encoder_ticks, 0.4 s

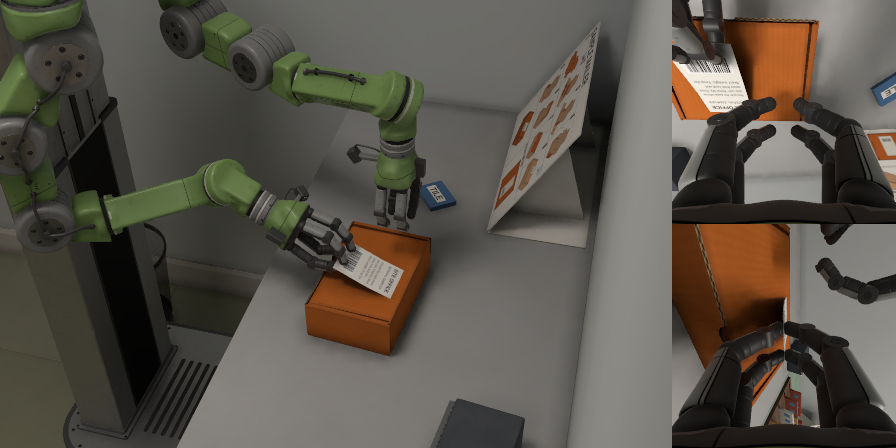R joints -36 -39 30 102 -37 -56 76, 477 -94 118, 90 -7 -42, 42 -4 91, 0, tips 18 -5 145, 18 6 146, -18 6 146, -18 -5 145. L joints -23 12 62 28 45 -127 -27, 556 -5 151, 1 0 -100, 9 100 0, 18, tips 19 17 147, 18 -17 146, -18 -17 146, -18 17 147. Torso joints 743. Base. Camera 867 -1279 1253, -24 72 -65, 96 29 -4
1639,1602,2387,3210,1622,1410,2911,0,18,-5,145,18,6,146,-18,6,146,-18,-5,145,1783,2187,2755,2367,2557,601,1744,18,19,17,147,18,-17,146,-18,-17,146,-18,17,147,743,0,0,2048

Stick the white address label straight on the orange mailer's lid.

1642,1604,2389,3197,1657,1401,2896,0,18,4,141,18,-9,139,-18,-7,139,-18,6,139,1686,2257,2655,2343,2489,710,1781,18,19,18,146,18,-17,146,-18,-17,147,-18,17,147,743,0,0,2048
